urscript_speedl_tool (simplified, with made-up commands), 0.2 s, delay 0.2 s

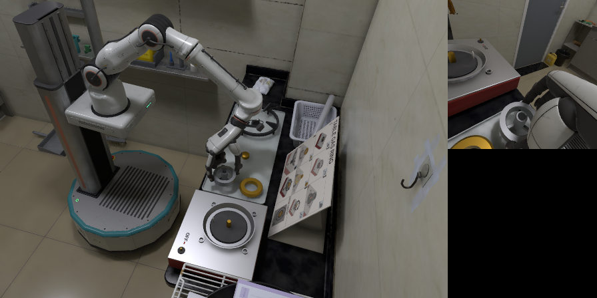R 33 999 844, 12 94 -32, -94 0 -34, 52, tips 21 17 176, 22 119 178, 9 63 90, -14 59 81, -31 59 73. Camera 1060, 2 71 70, 100 -3 0

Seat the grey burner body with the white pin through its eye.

speedl(in_tool([0.126, 0.034, -0.077, 0.18, -0.01, -0.48]), a=5)
rq_move(185)
set_thumb([0.000, 0.000, 0.005])
set_index([0.000, 0.000, 0.000])
set_middle([0.000, 0.005, -0.004])
set_ring([-0.001, 0.007, -0.003])
set_little([0.000, 0.000, 0.000])
